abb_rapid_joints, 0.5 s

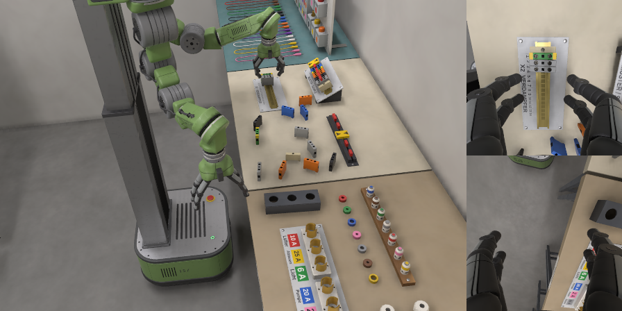R joints 69 -23 81 56 117 151 36, 220 -557 145, 0 0 -100, 98 22 0, 126, tips 18 -74 147, 18 74 147, -18 74 147, -18 -74 147. L joints -6 -23 73 58 118 139 -51, 466 199 91, 1 15 -99, 100 -1 1, 68, tips 19 42 147, 18 -42 146, -18 -41 147, -18 41 146. Torso joints 750. Base. Camera 255 -1451 1057, 1 76 -65, 99 -8 -7
T_ROB_R: MoveAbsJ [69.1,-23.1,81.2,55.9,117.2,151.3,35.6], vmax, fine, tool0;
T_ROB_R: g_MoveTo 126.1;
T_ROB_R: Set_thumb [18.4,-73.9,146.7];
T_ROB_R: Set_index [18.4,73.7,146.7];
T_ROB_R: Set_middle [-18.4,73.7,146.7];
T_ROB_R: Set_ring [-18.4,-73.7,146.7];
T_ROB_L: MoveAbsJ [-6.0,-23.4,73.3,58.1,117.7,138.7,-50.5], vmax, fine, tool0;
T_ROB_L: g_MoveTo 68.0;
T_ROB_L: Set_thumb [18.9,41.9,146.8];
T_ROB_L: Set_index [18.4,-42.0,146.2];
T_ROB_L: Set_middle [-18.4,-41.4,146.7];
T_ROB_L: Set_ring [-18.4,41.3,146.5];
Set_torso [749.9];
Set_base [0.0,0.0,0.0];

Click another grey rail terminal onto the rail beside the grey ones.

T_ROB_R: Set_index [18.4,73.6,146.7];
T_ROB_R: Set_middle [-18.4,73.6,146.7];
T_ROB_R: Set_ring [-18.4,-73.6,146.7];
T_ROB_L: MoveAbsJ [-6.0,-23.5,73.4,58.2,117.7,138.7,-50.5], vmax, fine, tool0;
T_ROB_L: g_MoveTo 67.9;
T_ROB_L: Set_thumb [18.8,42.4,146.8];
T_ROB_L: Set_index [18.4,-41.8,146.2];
T_ROB_L: Set_middle [-18.4,-42.0,146.7];
T_ROB_L: Set_ring [-18.4,41.3,146.9];
Set_base [16.9,-91.5,0.2];
